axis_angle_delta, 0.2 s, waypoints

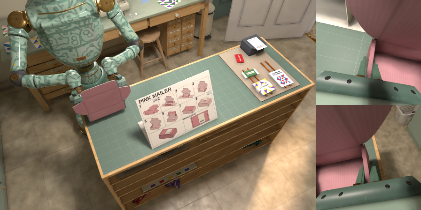R 542 -52 70, 67 6 -74, 9 -100 0, 9. L 523 157 70, 66 5 -75, 8 -100 0, 9. Base. Camera 1441 90 1220, -56 17 -81, 35 94 -4

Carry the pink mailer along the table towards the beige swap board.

right position: 0.0 0.1 0.0; rotation: -0.58 0.73 -0.37 0.1; gripper: 0.0
left position: 0.0 0.1 0.0; rotation: -0.57 -0.67 -0.47 0.3; gripper: 0.0
base: -0.2 4.5 -1.3
